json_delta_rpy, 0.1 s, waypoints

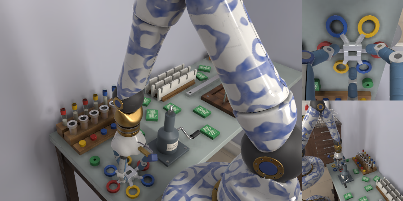R 378 62 36, 0 0 -100, 51 86 0, 55, tips 0 -35 147, 31 18 147, -31 18 147. Base. Camera -12 408 653, 55 -60 -58, -71 -70 5

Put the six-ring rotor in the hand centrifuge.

{"arm": {"position": {"x": -1.1, "y": -0.2, "z": -9.8}, "thumb": {"thumb_x": 0.0, "thumb_y": -0.2, "thumb_z": 0.0}, "index": {"index_x": 0.4, "index_y": 0.1, "index_z": 0.1}, "middle": {"middle_x": -0.4, "middle_y": 0.1, "middle_z": 0.1}}, "base": {"forward": 0.5, "left": 0.9, "turn_left": 0.0}}
